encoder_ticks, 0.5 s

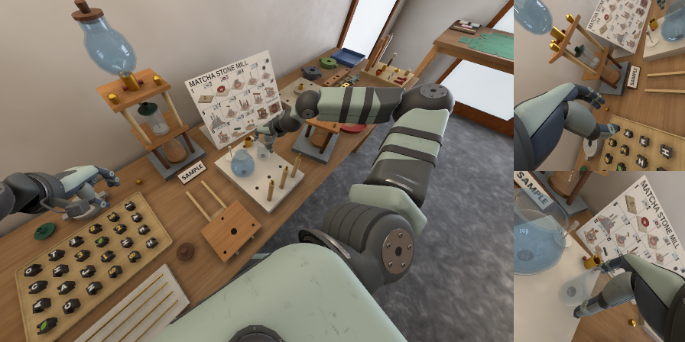R joints 127 68 47 118 46 15 -55, 489 -299 115, 0 0 -100, 99 16 0, 75, tips 13 -5 105, 20 81 107, 5 84 106, -8 34 56. L joints 143 52 62 128 59 -5 -34, 443 169 260, -1 0 -100, -92 39 0, 40, tips 13 -13 104, 20 -66 105, 5 -66 105, -9 -34 56. Torso joints 689. Base. Head -32 57. Camera 113 -37 628, 46 -28 -84, -52 -85 0
3489,2818,2577,3394,2573,2222,1422,75,13,-5,105,20,81,107,5,84,106,-8,34,56,3680,2639,2752,3507,2724,1993,1659,40,13,-13,104,20,-66,105,5,-66,105,-9,-34,56,689,0,0,2048,1689,2699

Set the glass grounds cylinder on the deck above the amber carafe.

3490,2818,2578,3395,2573,2222,1422,65,13,1,105,20,82,106,5,76,105,-8,34,56,3680,2639,2752,3507,2724,1993,1659,40,13,-14,104,20,-66,105,5,-66,105,-8,-34,56,689,0,0,2048,1691,2700
